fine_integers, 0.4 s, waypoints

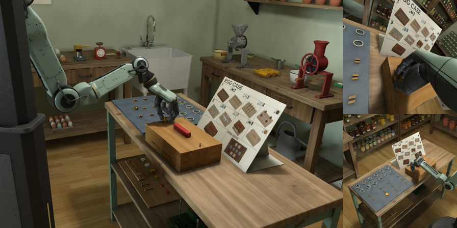R 384 -475 109, 1 0 -100, -10 -100 0, 17, tips 20 38 148, 32 74 150, 8 74 149, -14 52 67. Base. Camera -1001 -585 674, 93 6 -37, 8 -100 4
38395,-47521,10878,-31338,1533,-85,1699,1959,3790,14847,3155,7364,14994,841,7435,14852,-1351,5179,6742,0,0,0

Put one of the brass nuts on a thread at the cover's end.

38209,-47601,10773,-29722,10113,21,204,2475,7308,13420,2804,5604,14364,738,5886,14163,-1348,5198,6818,-56,1,6
